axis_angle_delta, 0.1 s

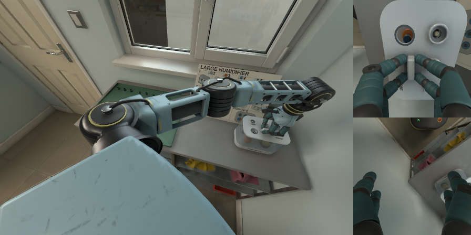R 432 -199 334, 0 0 -100, 0 100 0, 112, tips 19 -66 131, 19 66 131, -19 66 131, -19 -66 131. L 605 48 143, -1 1 -100, 78 62 0, 10, tips 19 11 130, 19 -15 131, -19 -15 131, -19 11 130. Base. Head 54 52. Camera 99 60 604, 36 50 -79, 81 -59 0

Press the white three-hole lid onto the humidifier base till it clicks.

right position: 0.0 0.0 0.0; index: 0.0 0.0 0.0; middle: 0.0 0.0 0.0
left position: -0.1 0.0 0.3; rotation: 0.84 -0.16 0.52 0.1; gripper: 3.1; thumb: 0.0 1.4 0.0; index: 0.0 -1.3 -0.1; middle: 0.0 -1.3 -0.1; ring: 0.0 1.4 0.0
base: 0.0 0.0 0.0
